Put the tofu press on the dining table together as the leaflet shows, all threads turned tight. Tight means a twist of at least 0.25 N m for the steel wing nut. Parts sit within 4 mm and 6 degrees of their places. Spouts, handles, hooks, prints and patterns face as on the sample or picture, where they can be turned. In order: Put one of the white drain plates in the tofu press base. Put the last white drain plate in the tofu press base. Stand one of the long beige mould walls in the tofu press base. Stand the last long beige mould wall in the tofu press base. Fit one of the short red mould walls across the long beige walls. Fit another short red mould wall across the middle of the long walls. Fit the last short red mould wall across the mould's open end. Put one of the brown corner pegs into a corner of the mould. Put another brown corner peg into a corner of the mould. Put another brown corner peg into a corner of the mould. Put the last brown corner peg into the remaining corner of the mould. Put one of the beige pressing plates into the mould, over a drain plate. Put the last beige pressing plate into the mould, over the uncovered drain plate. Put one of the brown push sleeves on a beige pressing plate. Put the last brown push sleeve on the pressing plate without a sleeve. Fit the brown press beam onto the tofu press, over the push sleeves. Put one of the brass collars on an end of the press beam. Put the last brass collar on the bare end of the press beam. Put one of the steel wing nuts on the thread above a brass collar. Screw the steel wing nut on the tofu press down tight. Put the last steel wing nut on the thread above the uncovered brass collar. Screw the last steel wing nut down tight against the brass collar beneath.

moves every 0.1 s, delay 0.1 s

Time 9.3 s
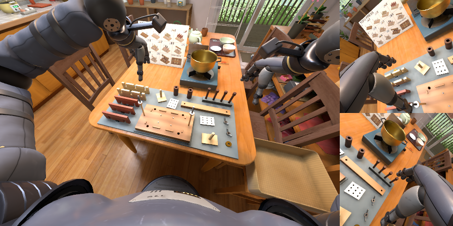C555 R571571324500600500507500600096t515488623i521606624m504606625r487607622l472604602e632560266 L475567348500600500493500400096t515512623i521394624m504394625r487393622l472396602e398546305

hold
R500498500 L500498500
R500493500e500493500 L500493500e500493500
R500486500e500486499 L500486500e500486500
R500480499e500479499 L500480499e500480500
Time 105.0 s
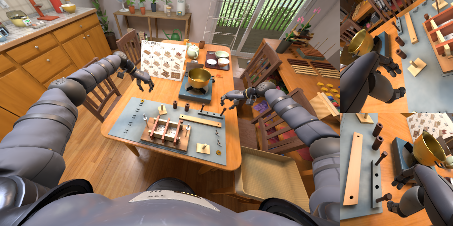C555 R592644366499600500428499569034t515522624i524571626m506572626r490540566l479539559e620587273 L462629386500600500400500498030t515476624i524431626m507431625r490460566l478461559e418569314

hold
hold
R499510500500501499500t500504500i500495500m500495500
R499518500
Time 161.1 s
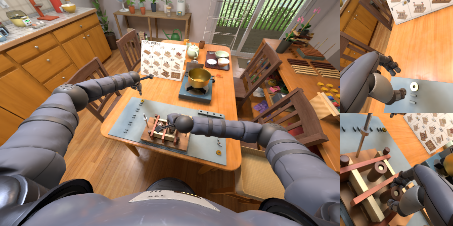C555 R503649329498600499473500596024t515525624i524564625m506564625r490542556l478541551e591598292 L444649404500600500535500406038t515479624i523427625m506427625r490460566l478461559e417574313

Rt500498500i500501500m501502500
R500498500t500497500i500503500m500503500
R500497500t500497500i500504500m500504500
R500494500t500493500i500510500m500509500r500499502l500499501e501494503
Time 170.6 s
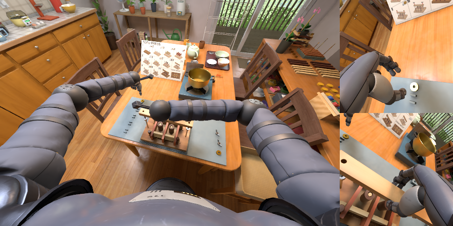C555 R495626331499600501526499597030t516523624i524568625m506568625r490543556l478542551e570583306 L444650404500600500535500406038t515479624i523427625m506427625r490460566l478461559e417574313

R501503500
R500505499
R500506499
R501505500
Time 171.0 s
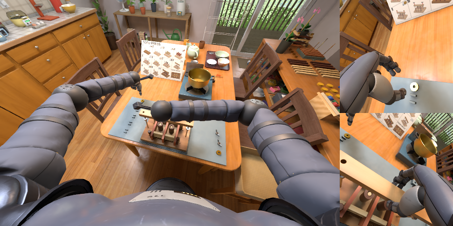C555 R496627331499600501524499597030t516523624i524568625m506568625r490543556l478542551e571583306 L444650404500600500535500406038t515479624i523427625m506427625r490460566l478461559e417574313

R501504500
R501503500
hold
hold
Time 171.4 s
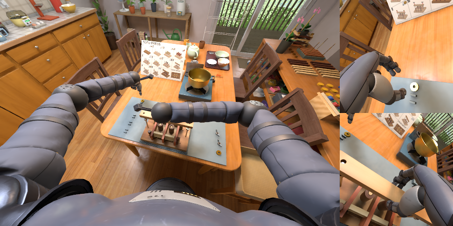C555 R496629331499600501524499597030t516523624i524568625m506568625r490543556l478542551e572584306 L444650404500600500535500406038t515479624i523427625m506427625r490460566l478461559e417574313

R500506499
R500512499
R500514499
R500513500
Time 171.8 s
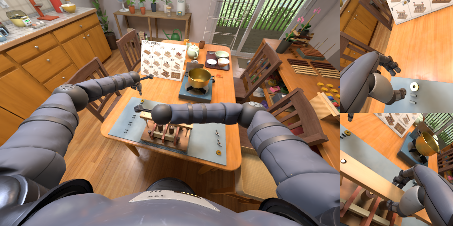C555 R496632331499600501524499597030t516523624i524568625m506568625r490543556l478542551e571586305 L444650404500600500535500406038t515479624i523427625m506427625r490460566l478461559e417574313

R500511500
R500507500
hold
hold
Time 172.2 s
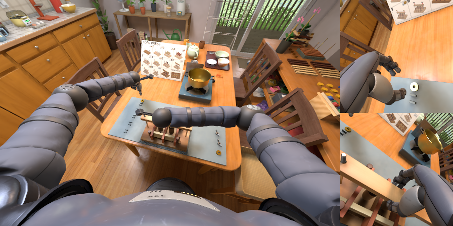C555 R496637331499600501524499597030t516523624i524568625m506568625r490543556l478542551e571588304 L444650404500600500535500406038t515479624i523427625m506427625r490460566l478461559e417574313

hold
Lt500501501i500498501
Lt500508501i499490502m499508496
Lt500519501i496479501m499522480
Lt500527499i495474499m499528461
Lt500525498i494478497m500520456
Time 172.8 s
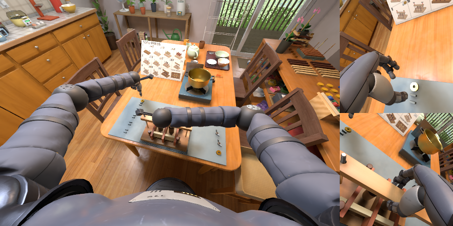C555 R496637331499600501524499597030t516523624i524568625m506568625r490543556l478542551e571588304 L444650404500600500535500406049t515491626i521411627m506443613r490460566l478461559e417574313

Rt500524493m500491497 Lm501508473
Lt500507498i497496498m501501488
Lm501500496
Lm500500497
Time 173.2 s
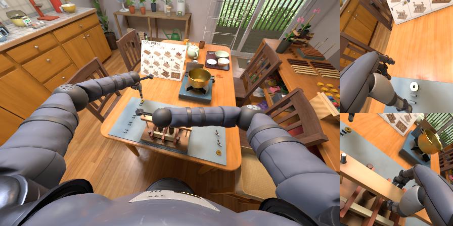C555 R496637331499600501524499597030t516523624i524568625m506568625r490543556l478542551e571588304 L444650404500600500535500406071t515511623i516395624m506457577r490460566l478461559e417574313

hold
hold
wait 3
Rt500512497i499493498m500495498 L500507500501495498500t500486502i499515502
Rt500499500i500499500m500499500 L499515500502490495500t500483500i499518497
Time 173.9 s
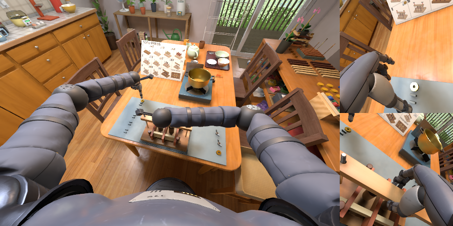C555 R496637331499600501524499597030t516523624i524568625m506568625r490543556l478542551e571588304 L444650404501600500536500407071t515512623i516395624m506457574r490460566l478461559e417574313

R501500500t500499500i500502500m500501500 L499519499503489494500t500484497i500516495
R500499500t500498500i500503500m500503500 L499519499503489494500t500489490i501513484
R500497499t500497500i500504500m500504500 L499519499503489495500t501488484i501511486
R500493500t500495500i500507500m500507500r500499502l500499501e500493503 L499519499503490495500t501490486i501509489
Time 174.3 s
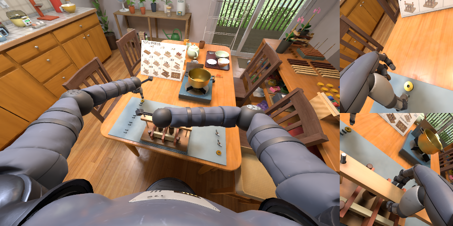C555 R496636331499600501524499597035t516520624i524570625m506571625r490543556l478542551e572588304 L444658404509599505551500414039t515491618i516419614m506457574r490460566l478461559e420579312

R501483501t500497500r500500504l501497503 L500520499504490495500t500495492i500503497
R503473501500499500500r500499504l500499504 L500520499504490496500t500496497i500501500
R509468501500497499500t499500500i499501500m500501500r500497504l500499503 L500520499503490496500t499500501i500502500
R517468502500495499500r500498504l500501504 L500518500503491496500t500496499i501505498m500500498r500500498l500500499
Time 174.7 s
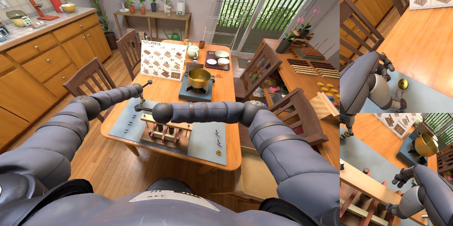C555 R497628331499600501523499597045t516517624i524577625m506577625r490542560l478540554e572584306 L444667404514598512564500423028t516483607i516424608m506457574r490460566l478461559e423585311

R530476503500491500500r500498504l501499504 L500518499503493497500t500499499i500501499m500500499r500501500l501500500
R540486503499487500500t500501500r500500502l501499504e551484488 L500516499502495498500i500499500m500500501r500500501
R548497500499485500500r500500502e561487478 L501509500m500500501r500500501l500500501
R552506497500483500500r500500502e565491467
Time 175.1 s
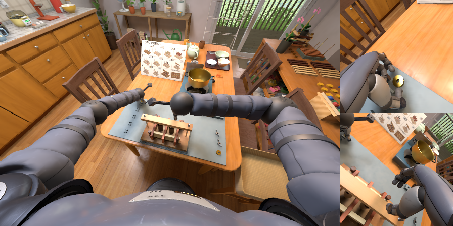C555 R511619332499600501507499600045t515517624i523577625m506577625r490540564l479539559e587577304 L444674404518597517571499430025t516482606i516426607m506457574r490460566l479461559e429590310

R552513494500482500500e564494458
R550517490499482500500e559494452 L499499499
R548521487499482500500e552494448
R547523484500483500500e544493446
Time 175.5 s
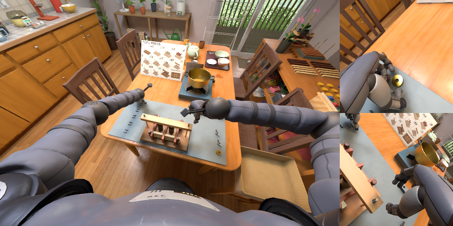C555 R533625329499600500480500598044t515517624i523577625m506577625r490540566l479539559e615574287 L444674404517597517571500430026t516482606i516426607m506457574r490460566l478461560e429591310

R545525480500483500500e537490446
R543525478500483500500 L500500500
R540526475500484500500
R538527473500484500500
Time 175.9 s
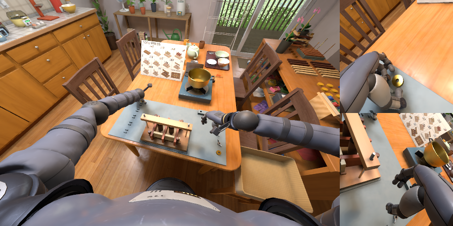C555 R553636320500600500455500590044t515517624i523577625m506577625r490540566l479539559e632570263 L444675404517597517571500430026t516482606i516426607m506457574r490460566l478461560e429591310

R535529471500484499500
R533531470500485499500
R528532471500487500500
R524533474500489500500
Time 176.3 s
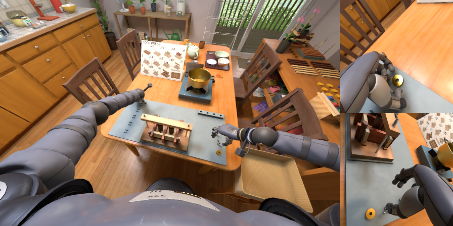C555 R569649308500600500436500577044t515517624i523577625m506577625r490540566l479539559e638565245 L444675404517597517571500430026t516482606i516426607m506457574r490460566l478461560e429591310

R516530482500492500500
R508524490500496500500
R502514496499498500500
hold
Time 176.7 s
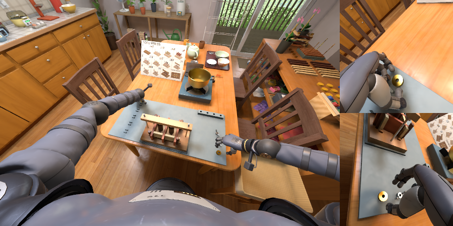C555 R575661300500600500429500570044t515517624i523577625m506577625r490540566l479539559e639565240 L444675404517597517571500430026t516482606i516426607m506457574r490460566l478461560e429591310

hold
R500499500
Lt500497500i500504500
L500506500501499500500t501496500
L500510500i501505500
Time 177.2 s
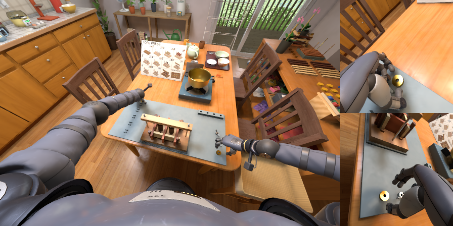C555 R575662300500600499428501570044t515517624i523577625m506577625r490540566l479539559e639566241 L444675404517597517571500430025t516481606i516426607m506457574r490460566l478461560e429591310

L501508499t501497500i501505500
Li500505500
Lt500498500i500505500
Lt500496500i500505500
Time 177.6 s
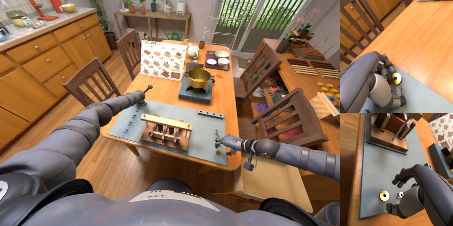C555 R575662300500600499428501570044t515517624i523577625m506577625r490540566l479539559e639566241 L444677404517597518572500430018t517477606i517433607m506457574r490460566l478461560e432593310

Lt500496500i501505500
Lt500495500i500505500
Lt500499499i500501499
Lt500497499i500503498m500500498r500500498l501500498
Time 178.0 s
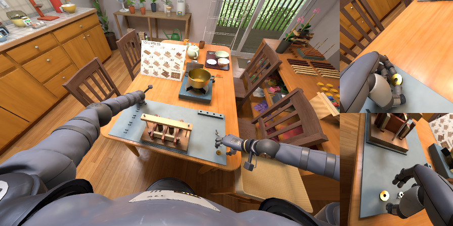C555 R575662301500600499428501570044t515517624i523577625m506577625r490540566l479539559e639566241 L444677404517597518572500430013t517475607i518437608m506457574r490460566l478461560e432593310

Lt500495498i501505497m500500497r500500497
Lm500500497l501500497
Lt500494498i501507497m500500497r500500497
Li501508497m500500497r500500497l501500498
Lm500500497r500500497l500500498
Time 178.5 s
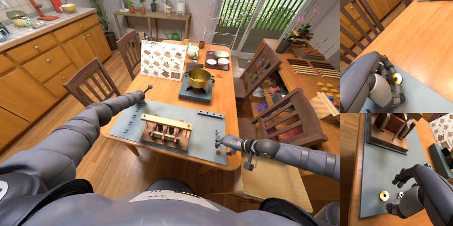C555 R575662301500600499428501570044t515517624i523577625m506577625r490540566l479539559e639566241 L444677404517597518572500430012t517473606i518436608m506457571r490460563l479461557e432593310

Lm500500497r500500497l500500498
L500499500
L500488498m500500497r500499497l500499498
L502475494500502500500t500497498i501507497m500500497l500499498e470481503
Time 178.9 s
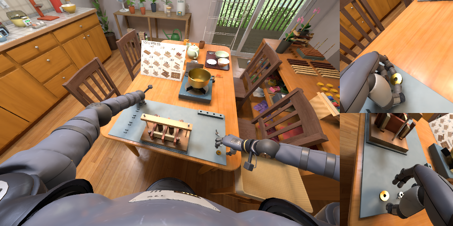C555 R575662301500600499428501570044t515517624i523577625m506577625r490540566l479539559e639566241 L444677404517597518572500430012t517473607i518436608m506457567r490460560l479460554e431593310

L504466486500504500500i501506498l500499498
L506462476500505500500m500499498r499499499
L509461470500507500500i501507497r499499499l500499499
L511462466499508500500t500496498i501508497l500499499e461475490
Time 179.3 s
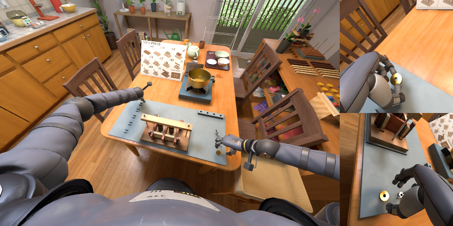C555 R575662300500600499428501570044t515517624i523577625m506577625r490540566l479539559e639566241 L446664398517597517569501427012t517472607i517436608m506456564r490459558l479459552e415584309

L512465463499509500500i502508496m500499499r500499499
L512467462499509500500
L512468461499509500500r500499499
L512469461499510499500i501508497r500499499
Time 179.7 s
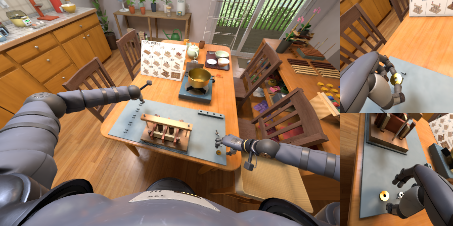C555 R575661300500600499428501570044t515517624i523577625m506577625r490540566l479539559e639566241 L451648382519597515559501419012t517473607i518436608m506455563r490458557l478458551e399574304

L513470460500510499500e479483487
L513471459500510500500
L514472459499510500500
L514474458499510500500
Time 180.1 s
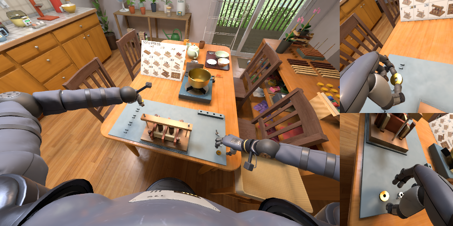C555 R575662300500600499428501570044t515517624i523577625m506577625r490540566l479539559e639566241 L456635364521597512547501412012t517473607i518436608m506455563r490457556l478458551e390568297

L513478458499510500500
L513482460499510500500e490492491
L511491467500508500500e495494495
L508501476500506500500
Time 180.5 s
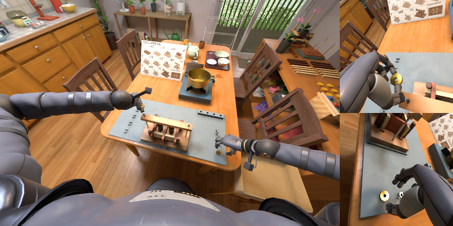C555 R575662300500600499428501570044t515517624i523577625m506577625r490540566l479539559e639566241 L462625346522597509533501406012t517473607i518436608m506455563r490457556l478458551e384564293

L505511486499504500500t501497498i501507497
L502516494t501499498i501505498
L501512497i501504498m500501502r500500501l501500501
Lm500501503r500501502l501501502
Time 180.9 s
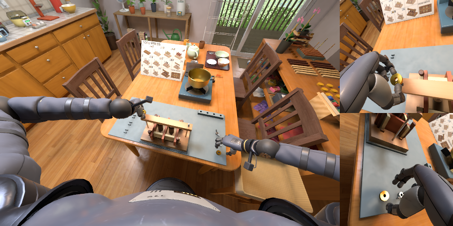C555 R575662300500600499428501570044t515517624i523577625m506577625r490540566l479539559e639566241 L465629339523597507528500404013t517473607i518436608m506455563r490457556l478458551e384566292

Lt500499499r500501503
Lm500500502
hold
L499501502498500499500
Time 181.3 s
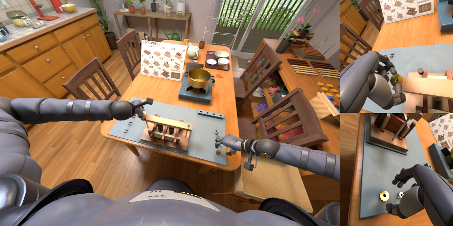C555 R575662301500600499428501570044t515517624i523577625m506577625r490540566l479539559e639566241 L465630338523597507528500404012t518473606i518436608m506456566r490458559l479459553e384566292

L499503504495500498500
L499504503
L500504501
L499507500t499498499i500505498
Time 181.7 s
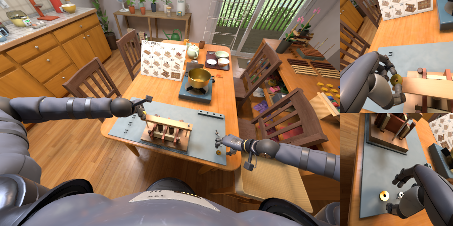C555 R575662301500600499428501570044t515517624i523577625m506577625r490540566l479539559e639566241 L465631339525597503527496404013t518473606i518436608m506456566r490458559l479459553e384566292

L499507501
L500506501m500500499r500500499
L500505500500500500500t500497498l500500499
L499506500t499496498i501505498m500500498r500499498
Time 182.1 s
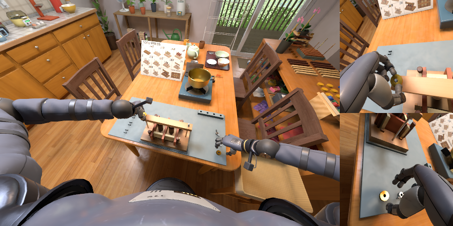C555 R575662301500600499428501570044t515517624i523577625m506577625r490540566l479539559e639566241 L465633339525597503527496404013t518474607i518437608m506456566r490458559l479459553e384567292

L500506500l500499499
L500505500m500499498l500499499
L500505501r499499499l500499499
Li501507497
